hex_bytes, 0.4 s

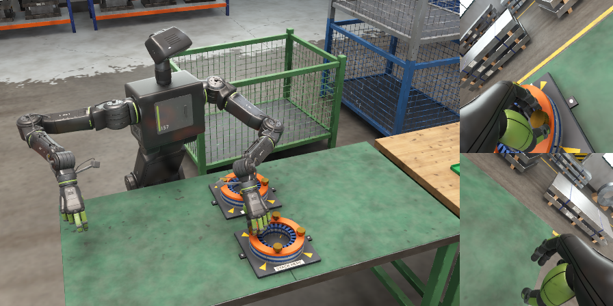R -522 1051 1238, 1 100 1, 36 0 -93, 46, tips 15 17 125, 23 77 125, 6 77 125, -10 41 66, -21 39 60. L 69 1128 1290, 3 100 1, -37 0 93, 23, tips 20 -31 123, 21 -70 125, 4 -67 124, -13 -64 121, -28 -66 109. Base. Camera 1217, -1 53 85, 100 1 0

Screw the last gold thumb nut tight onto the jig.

8057FF7FD80080080086D8008008008008008008008008008008008008008008008088027FD800800800B5184C9E78D280B6AF8677F87648358007CC8007FF7D1800800800800
